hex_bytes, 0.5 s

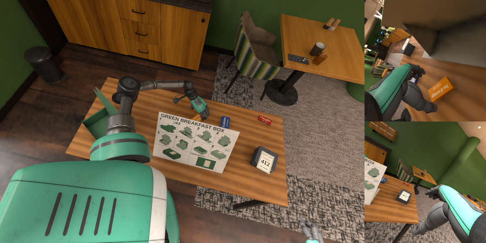R 447 705 -40, 10 90 42, 51 -41 75, 96, tips 15 -9 124, 21 103 125, 4 102 125, -12 103 122, -28 102 104. L 181 967 596, 16 98 14, -67 0 75, 88, tips 15 4 124, 21 -98 125, 4 -99 125, -12 -99 122, -27 -99 105. Base. Camera 1065, 8 87 48, 100 -9 0

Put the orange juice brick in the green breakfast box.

8008008008008008000008008008008008008008008008008008008008008008008707F6A2C8017E67E240480178B8028008718047FF86980380088980080085A82E800800800
